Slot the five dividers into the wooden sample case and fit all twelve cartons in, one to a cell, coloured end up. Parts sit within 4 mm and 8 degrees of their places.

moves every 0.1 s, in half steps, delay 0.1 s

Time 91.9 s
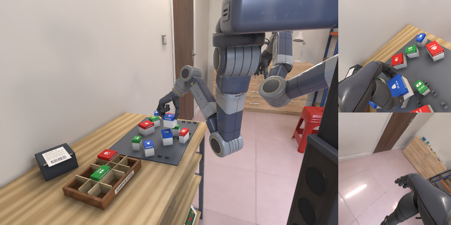C522 R617550493500600500502500600096t515488623i521606624m504606625r487607622l472604602e595550416 L495587456500600500593500464047t515484624i523422626m506422625r490458556l478458551e547588396

L436498403498426502500
L436500405498426502500
L436500405500426500500
L436500405500426500500
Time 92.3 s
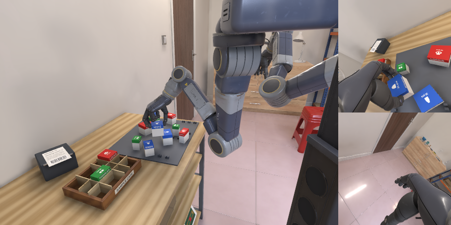C522 R617550493500600500502500600096t515488623i521606624m504606625r487607622l472604602e595550416 L481587436500600500598500519047t515484624i523422626m506422625r490457556l478458551e546588397

L436500405498428500500
L436498405498428500500
L438500405498428500500
L441506408498430500500
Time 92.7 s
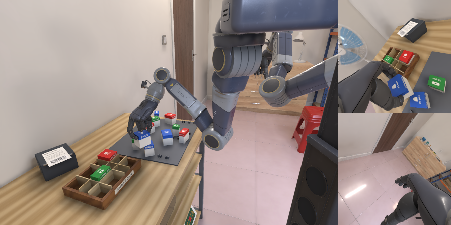C522 R617550493500600500502500600096t515488623i521606624m504606625r487607622l472604602e595550416 L467587416500600500573500569047t515484624i523422626m506422625r490457556l478458551e542586405

L445514418498436500500e460474550
L461524443500456502500e480478539
L481530469500480502500e497492515
L495518487498494500500
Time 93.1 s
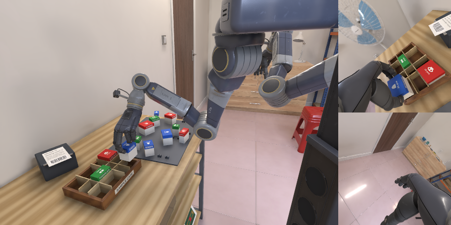C522 R616550493500600500502500600096t515488623i521606624m504606625r487607622l472604602e595550416 L456592401500600501540499592047t515484624i523422626m506422625r490457556l478458551e534581415

L501504496
L502498500500500502500
hold
hold
